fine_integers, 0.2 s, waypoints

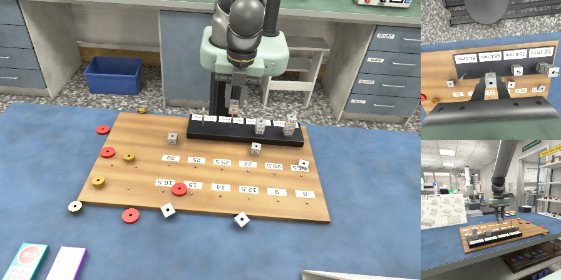R 500 14 125, -3 -2 -100, 0 100 -2, 24. Base. Camera 1186 -27 579, -76 -2 -65, -6 100 5
50006,1359,12526,-22,-31154,328,2387,0,0,0

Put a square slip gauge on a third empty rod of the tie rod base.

50084,1319,9927,-32,-31292,242,4,2,7,0
